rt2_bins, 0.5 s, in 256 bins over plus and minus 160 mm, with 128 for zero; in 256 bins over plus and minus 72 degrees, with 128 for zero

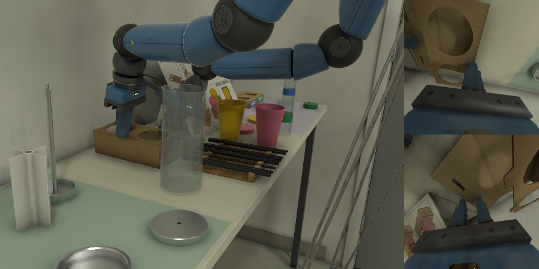R 589 -148 40, 50 0 -86, 37 90 22, 25. L 610 21 76, 20 -10 -97, 1 100 -10, 0. Base. Camera 30 747 362, 43 -85 -30, -89 -46 4

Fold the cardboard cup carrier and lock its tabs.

0 127 147 151 128 128 156 190 128 128 128 128 128 128 255 128 128 128
